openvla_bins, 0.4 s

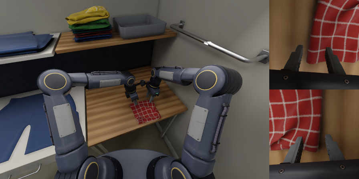R 109 67 724, -15 75 64, -34 -65 68, 43. L 1 84 706, 18 66 73, 33 66 -68, 43. Base. Head 0 47. Camera 1383, 0 -68 -73

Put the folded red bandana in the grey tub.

129 139 133 132 130 128 100 129 138 136 129 124 129 100 128 128 128 128 128
